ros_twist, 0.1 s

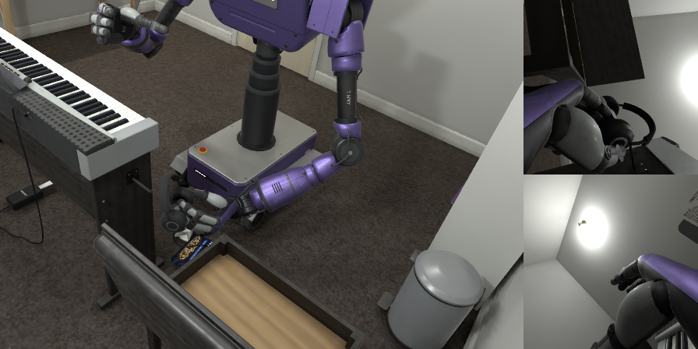R 654 -82 995, 10 98 17, 92 -15 35, 168, tips 26 -18 216, 37 182 218, 7 183 219, -22 184 213, -49 181 180. L 757 248 502, 60 -62 51, -75 -66 8, 34, tips 27 -50 217, 41 -111 219, 11 -110 218, -17 -75 98, -39 -73 89. Camera 1511 1042 1525, -65 -42 -63, -62 77 12

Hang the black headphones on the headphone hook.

right_twist: {linear: {x: 0.001, y: 0.000, z: 0.000}, angular: {x: 0.00, y: 0.00, z: 0.00}}
right_gripper: {position: 0.168}
right_thumb: {thumb_x: 0.000, thumb_y: 0.000, thumb_z: 0.000}
right_index: {index_x: 0.000, index_y: 0.000, index_z: 0.000}
right_middle: {middle_x: 0.000, middle_y: 0.000, middle_z: 0.000}
right_ring: {ring_x: 0.000, ring_y: 0.000, ring_z: 0.000}
right_little: {little_x: 0.000, little_y: 0.000, little_z: 0.000}
left_twist: {linear: {x: 0.022, y: 0.001, z: -0.024}, angular: {x: -0.02, y: -0.05, z: -0.13}}
left_gripper: {position: 0.020}
left_thumb: {thumb_x: 0.000, thumb_y: 0.000, thumb_z: 0.000}
left_index: {index_x: 0.000, index_y: 0.000, index_z: 0.000}
left_middle: {middle_x: 0.000, middle_y: 0.000, middle_z: 0.000}
left_ring: {ring_x: 0.000, ring_y: 0.000, ring_z: 0.000}
left_little: {little_x: 0.000, little_y: 0.000, little_z: 0.000}
